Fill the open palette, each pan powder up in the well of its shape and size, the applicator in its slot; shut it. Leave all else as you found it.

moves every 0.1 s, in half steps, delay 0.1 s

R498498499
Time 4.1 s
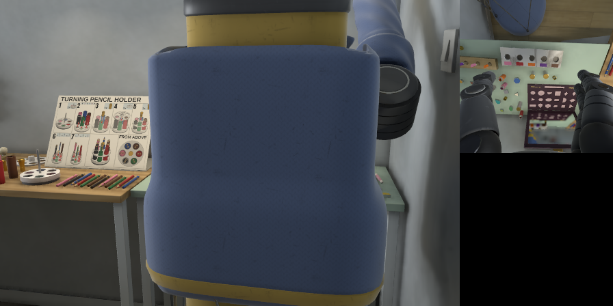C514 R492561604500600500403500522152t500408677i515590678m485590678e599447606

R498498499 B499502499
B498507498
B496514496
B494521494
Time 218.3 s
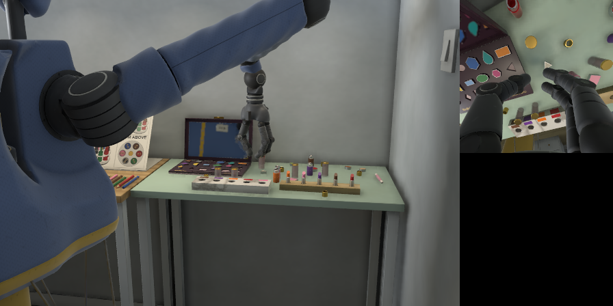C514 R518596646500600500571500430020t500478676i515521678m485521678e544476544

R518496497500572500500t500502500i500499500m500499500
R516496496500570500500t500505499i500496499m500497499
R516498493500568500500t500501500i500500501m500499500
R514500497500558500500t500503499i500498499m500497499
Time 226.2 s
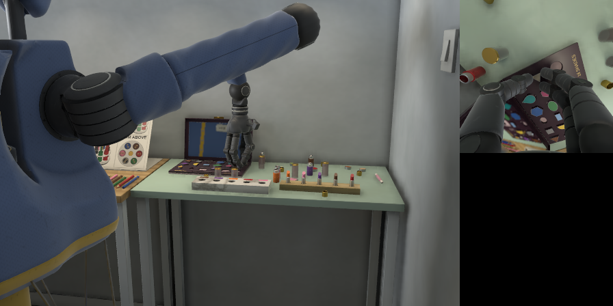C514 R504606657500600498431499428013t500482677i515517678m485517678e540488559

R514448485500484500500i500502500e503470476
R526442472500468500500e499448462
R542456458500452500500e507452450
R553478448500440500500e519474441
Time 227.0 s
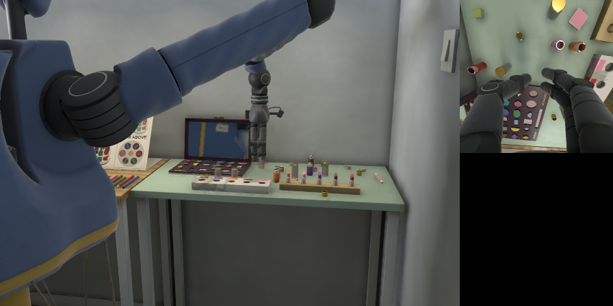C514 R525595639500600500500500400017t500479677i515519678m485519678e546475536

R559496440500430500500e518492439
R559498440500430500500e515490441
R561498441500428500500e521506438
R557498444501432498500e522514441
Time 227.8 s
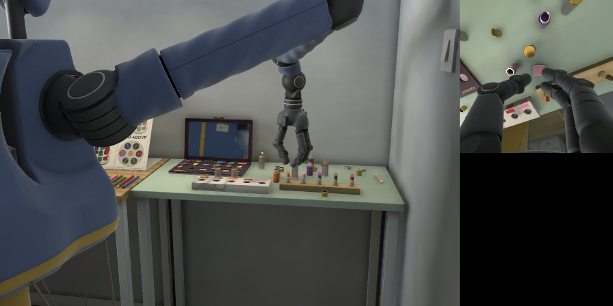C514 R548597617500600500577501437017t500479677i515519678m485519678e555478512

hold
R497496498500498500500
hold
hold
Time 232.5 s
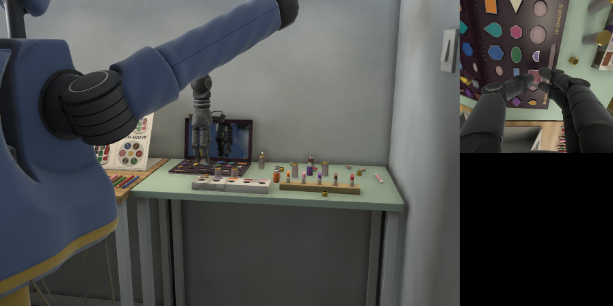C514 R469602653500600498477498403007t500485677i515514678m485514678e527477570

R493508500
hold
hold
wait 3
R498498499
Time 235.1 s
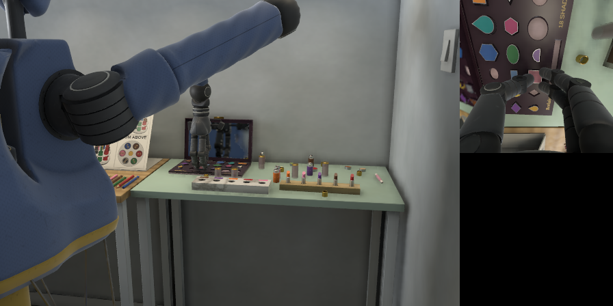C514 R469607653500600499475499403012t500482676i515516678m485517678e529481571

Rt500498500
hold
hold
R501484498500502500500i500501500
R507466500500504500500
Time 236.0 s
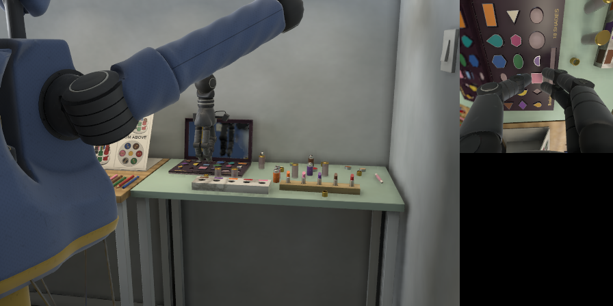C514 R477597653500600500463500407018t500479676i515520678m485519678e532476563

R605494496501546498500
R607496497500548500500
R608498495498550499500
R608498495499548497500
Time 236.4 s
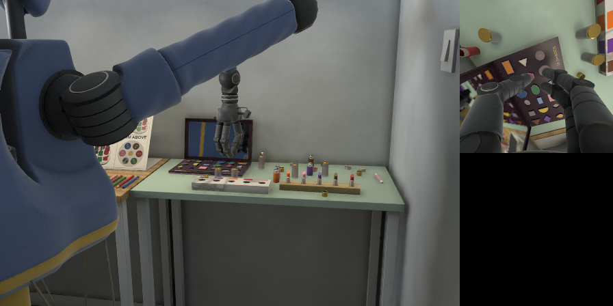C514 R501596652499600500432499426018t500479676i515520678m485519678e540480553

R608496495501548498500e523516470
R608496495501550498500
R607494497501548498500e517516480
R610496496501548498500e507498485
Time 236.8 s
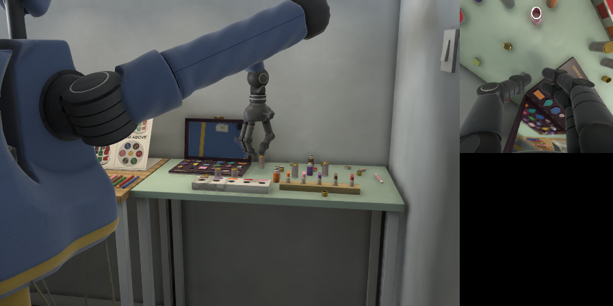C514 R526596652499600500410499456018t500479676i515520678m485519678e545483546

R610496496501548498500e502492489
R608494495501550498500
R606496494499548497500
R605498496499546497500
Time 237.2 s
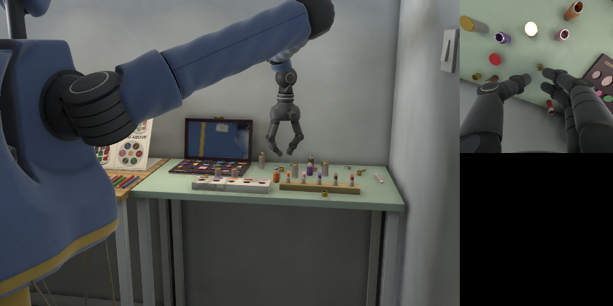C514 R550595651499600500400499493018t500479676i515520678m485519678e547484544

R588500497501540498500
R569502497502532497500
R542506497500520496500
R519506500499510497500
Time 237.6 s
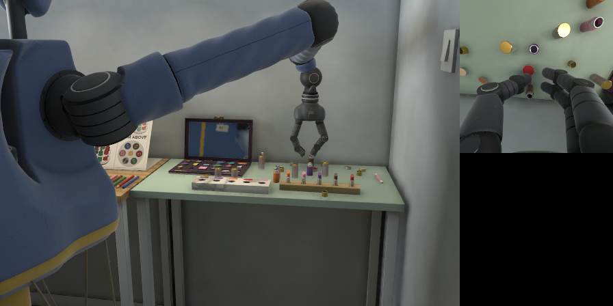C514 R569597651500600500402499520018t500479676i515520678m485519678e548488544

R504502500
hold
hold
hold
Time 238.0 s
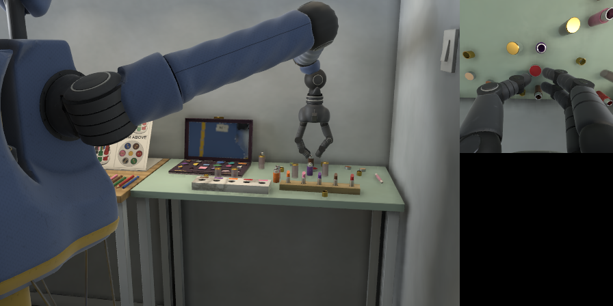C514 R570598651500600500403500523018t500479676i515520678m485519678e548488545

hold
hold
R496496500
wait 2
R497496501
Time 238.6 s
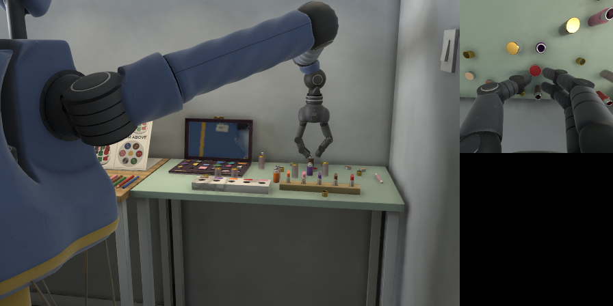C514 R570598651500600500403500523018t500479676i515520678m485519678e548488545

hold
R498498499
R498514499e500510507
R500532500e501518510
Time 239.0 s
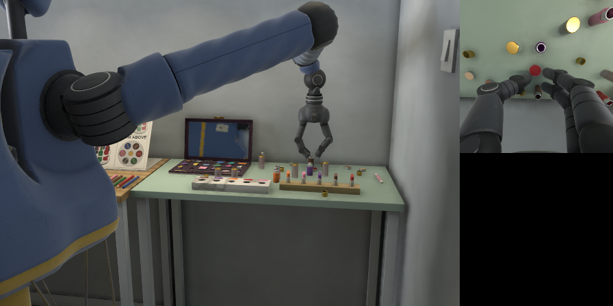C514 R570599651500600500403500523018t500479676i515520678m485519678e548489545

R500540500
R498538499
R498526499
R497516498
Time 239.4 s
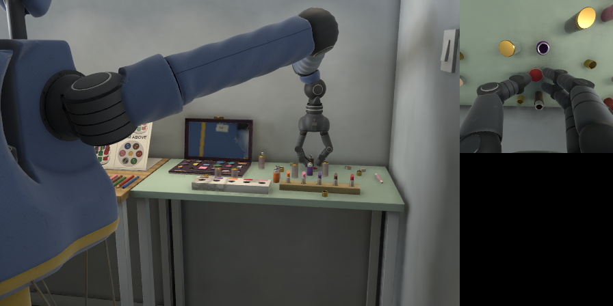C514 R571608651500600500403500523018t500479676i515520678m485519678e549493546

hold
hold
R497496501
hold
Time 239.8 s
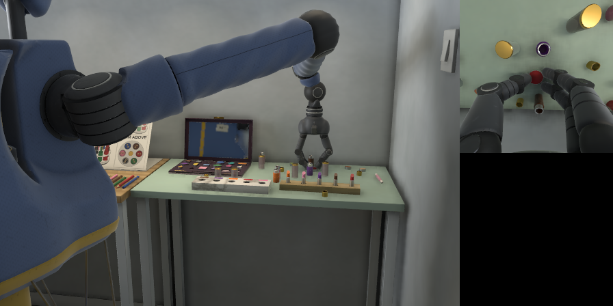C514 R571609651500600500403500523018t500479676i515520678m485519678e549493546

Rt500504500i500496500m500496500
Ri500495500
Rt500504500i500495500m500496500
Rt500504500i500495500m500496500
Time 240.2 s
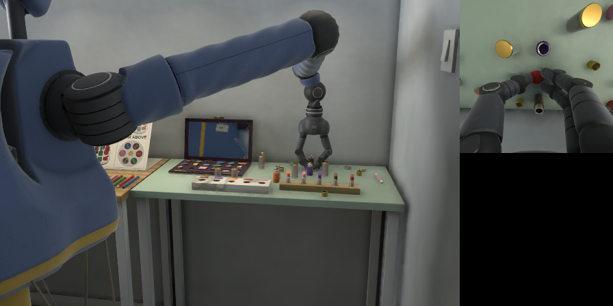C514 R571609651500600500403500523011t500483676i515516678m485516678e549493546

Rt500504500i500494500m500495500
Rt500504500i500494500
R497498501t500502499i500498499m500499499
Rt500506497i500495497m500496498
Rt500510495i500491495m500493496
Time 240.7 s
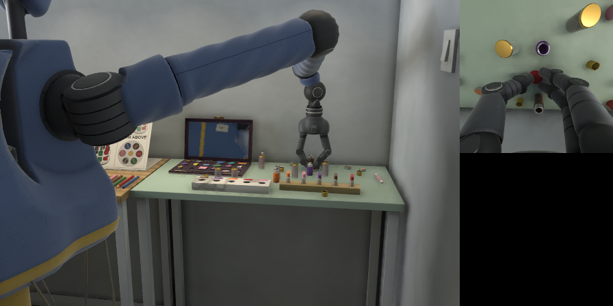C514 R571609651500600500403500523008t500484677i515514679m485514678e549493546

Rt500512495m500491497
Ri500490496
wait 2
R494486499t500510496i500492496m500493497
R489472498t500508497i500493497m500494497
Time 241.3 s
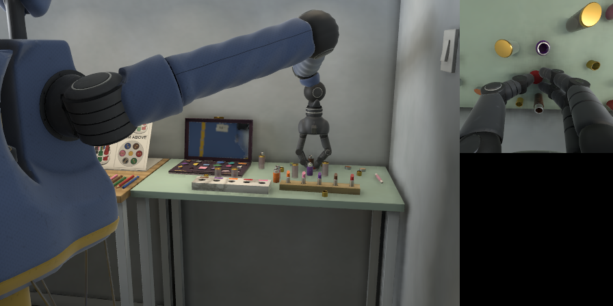C514 R570609651500600500403500523008t500484676i515514679m485515678e549493546

R473454498t500507497
R452446499i500494498m500495498
R427458498t500506498e495478497
R409480496i500495498m500496499e496486500
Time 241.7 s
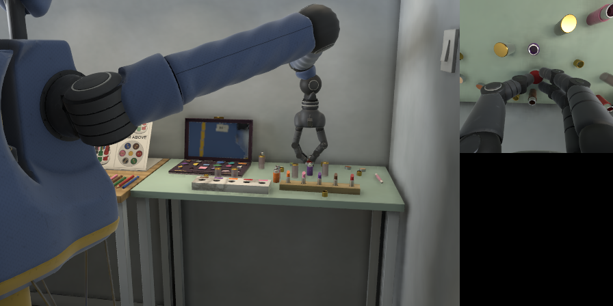C514 R563599651501600500403501523008t500484676i515514678m485515678e549488543

R401492498499502502500e496494502
R396498498t500505498
R394498497
R394498497e486482515
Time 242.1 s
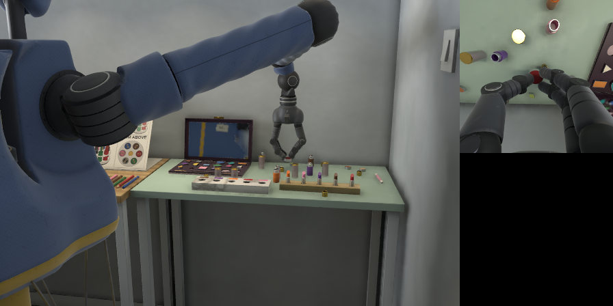C514 R542598650501600500403501523008t500484677i515514678m485514678e548486543

R394498497e478468522
R394496497499502502500e481480524
R396496498e486494524
R397500496
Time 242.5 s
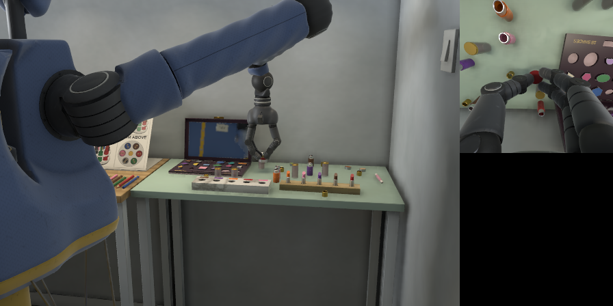C514 R519598649501600500403501524008t500484677i515514678m485514678e543480548

R399500497500500500500
R401500498
R417508499e486504531
R434516497499502502500
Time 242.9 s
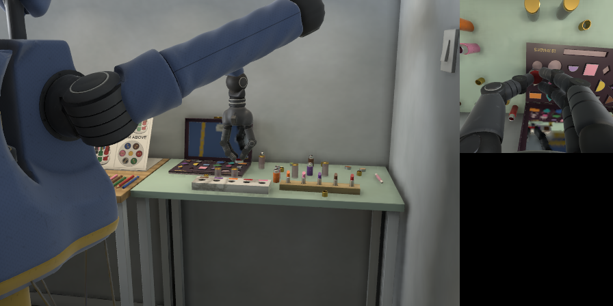C514 R497599649502600500403501524008t500484677i515514678m485514678e540480554

R460518497
R482514499
R492506498
hold
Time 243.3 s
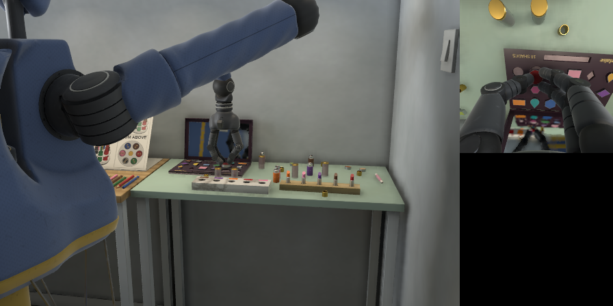C514 R490603648501600500403501525008t500484677i515514678m485514678e539482557

hold
hold
R499504502
R499512502502498501500
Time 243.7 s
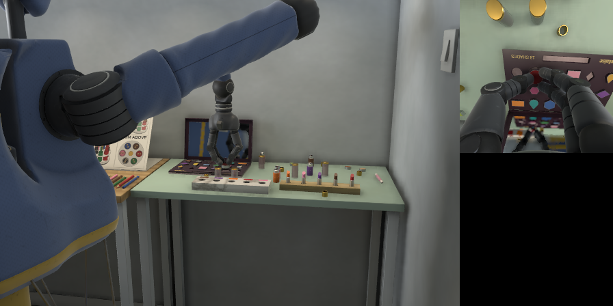C514 R490603648501600500403501525008t500484677i515514678m485514678e539482557

R499512502
R498508499500500500500
R496506500
R497506501
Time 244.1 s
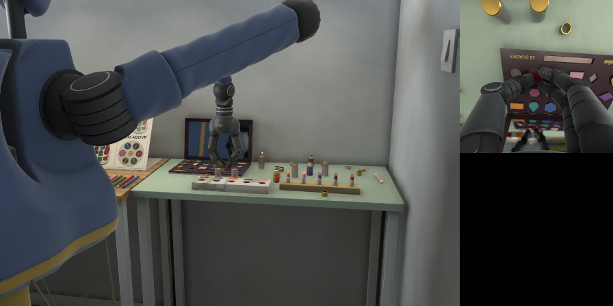C514 R490606649500600500403500525008t500484677i515514678m485514678e540484558

hold
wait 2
Rt500504498i500497499m500498499
Rt500501499i500500499m500501499
Rt500497500i500504500m500505500
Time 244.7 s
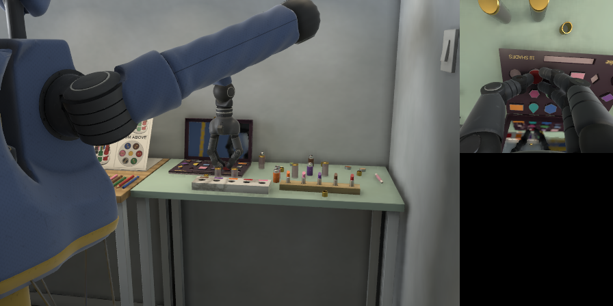C514 R490607649500600500403500525008t500484677i515514678m485514678e540484558

Rt500495500i500506500m500506500
hold
R497498498i500503500
hold
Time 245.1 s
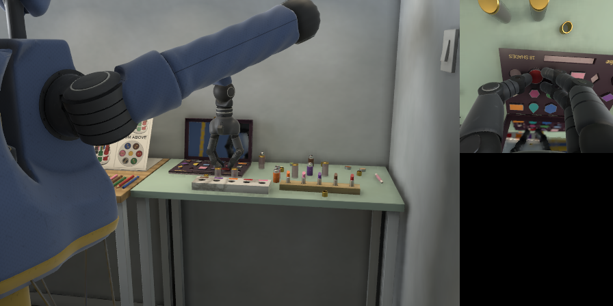C514 R490607649500600500403500525017t500479676i515519678m485519678e540484558

hold
hold
hold
R503484499t500501500i500499500m500499500
R510468499t500505499i500496499m500497499
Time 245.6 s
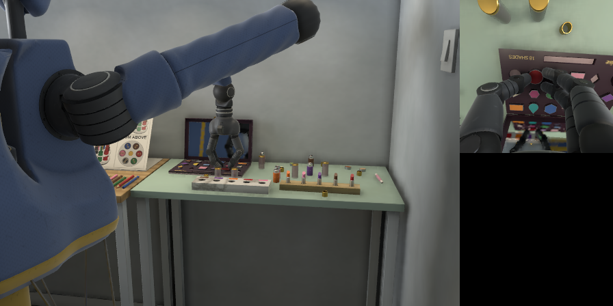C514 R491606649500600500403500525018t500479676i515520678m485520678e540484557

R529456499t500501500i500499500m500499500e503480479
R552454499t500505499i500496499m500496499e507478469
R581468497t500500501i500499501m500498501e514490464
R603486496t500503499i500498499m500498499e522506464
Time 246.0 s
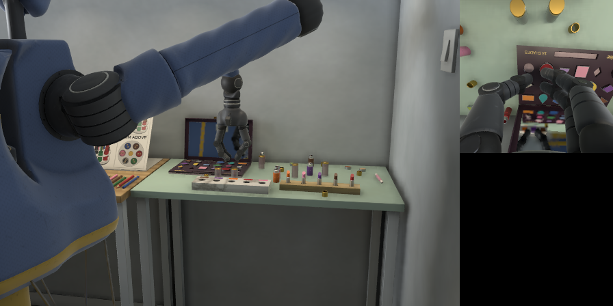C514 R502598648500600500403500525011t500483676i515516678m485517677e542480551

R613496498t500499501i500500501m500500501e522512467
R616500498500498500500e519512472
R616496498e515510474
R617496496e512508479
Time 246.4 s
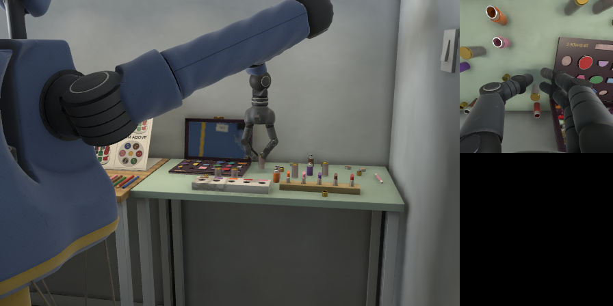C514 R528598648499600500403499524012t500482677i515517678m485517678e546481544

R614496496
R614496496
R614498496
R616496498e501512505
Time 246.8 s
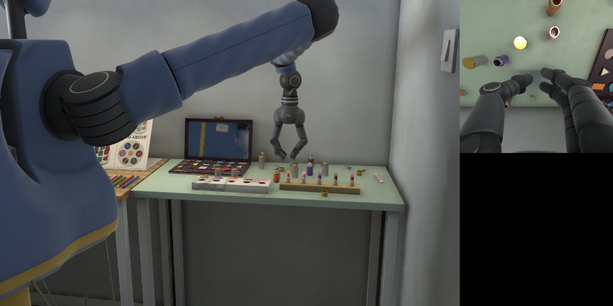C514 R554598648499600500403499524012t500482677i515517679m485517678e548484541

R616496498502498497500e499510513
R613494498e497514521
R616494498e494518529
R616494498
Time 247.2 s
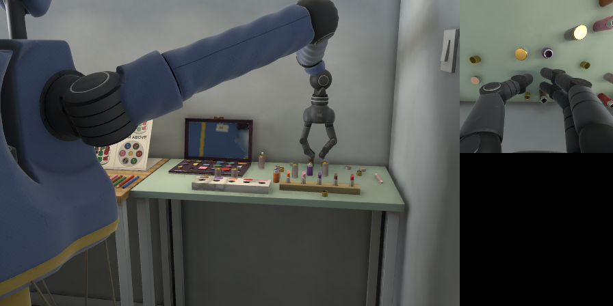C514 R580598648499600500403499523012t500482677i515517679m485517678e547485544

R616494498
R613496498
R603496499
R587496499500498496500
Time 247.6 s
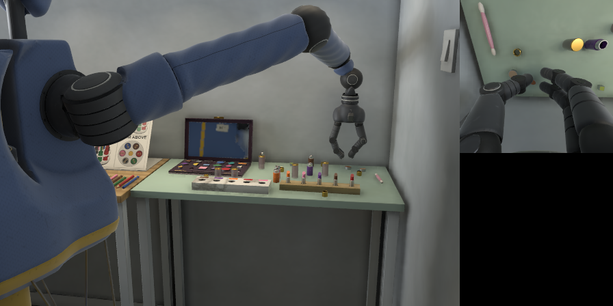C514 R605598647498600500403498523012t500482677i515517679m485517678e544492555

R561494499
R533494499
R512494500
hold
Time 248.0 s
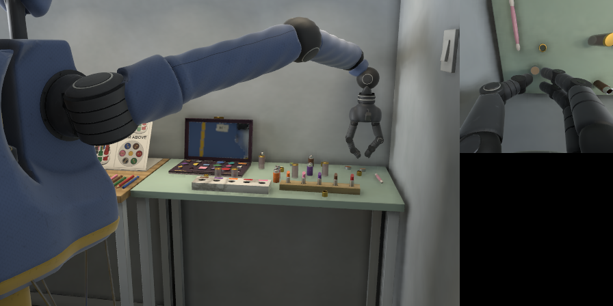C514 R615598647499600500403499522012t500482677i515517679m485517678e541497563

hold
hold
hold
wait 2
R496498495
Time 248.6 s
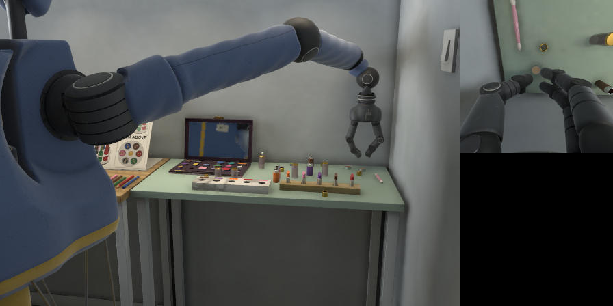C514 R615598648500600500403500522012t500482677i515517679m485517678e541497563

hold
hold
hold
R496516500
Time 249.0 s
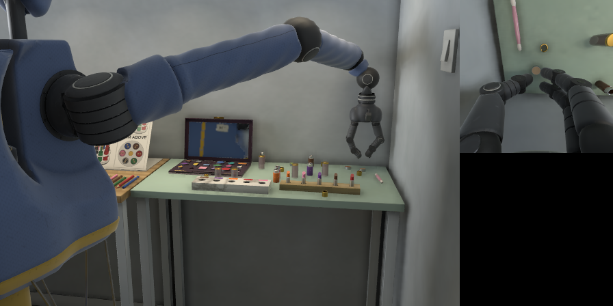C514 R615598647500600500403500522012t500482677i515517679m485517678e541496562

R496534500
R497542498
R495536497
R495526497
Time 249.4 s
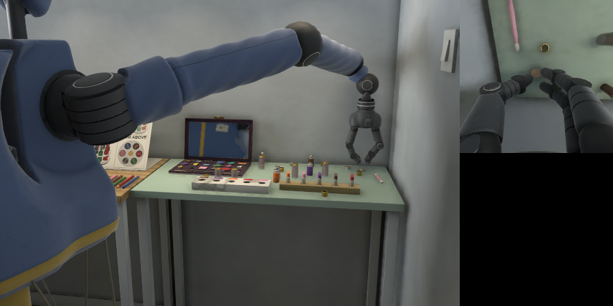C514 R615606647500600500403500522012t500482677i515517679m485517678e543501562

R497514498
R496506500
hold
R497496498
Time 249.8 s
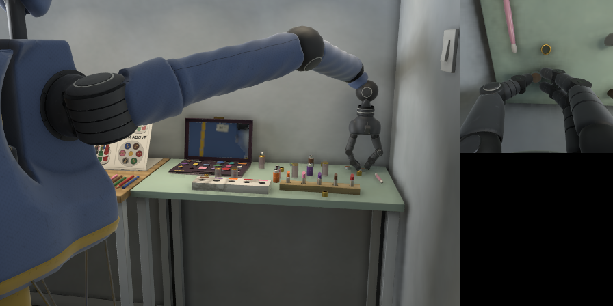C514 R615609647500600500403500522012t500482677i515517679m485517678e543502562

hold
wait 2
Rt500506500i500494500m500494500
hold
Rt500506500i500494500m500494500
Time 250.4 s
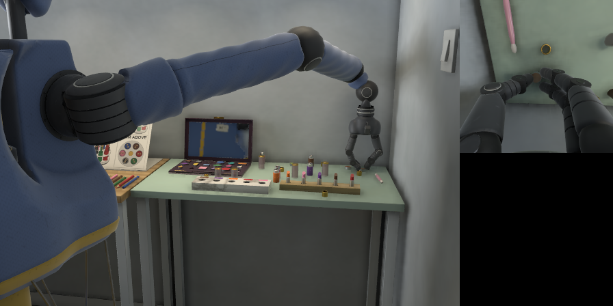C514 R615609647500600500403500522005t500486677i515513679m485514679e544502561

Rt500506499i500494499m500494499
Rt500502499i500497499m500498499
Rt500505498i500495498m500496498
Rt500509495i500493496m500493496
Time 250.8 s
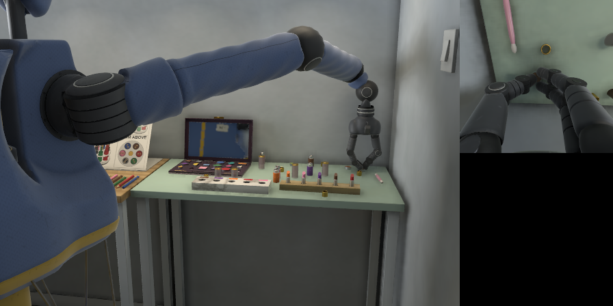C514 R615609647500600500403500522000t500489676i515509678m485510678e543502562

Rt500510495i500492496m500492496
hold
R497490498t500508496i500494497m500494497
R494478499t500507497i500495498m500495498
